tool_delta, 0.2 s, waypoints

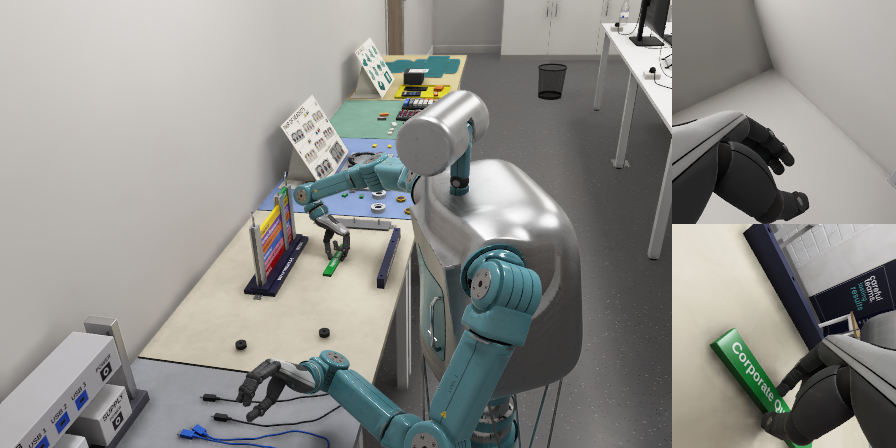R -60 990 1644, -11 94 -33, 94 -1 -33, 11, tips 15 28 124, 16 64 125, 7 44 72. L -206 785 801, -60 17 -78, 11 98 13, 32, tips 14 -23 125, 21 -70 125, 4 -70 125. Base. Camera 1005, -3 47 88, 100 6 0

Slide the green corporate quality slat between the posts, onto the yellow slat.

R498500492500500500489t502518494i502481494m500500497 L500500500500500500501t500500500i500500500m500500500 B500500500
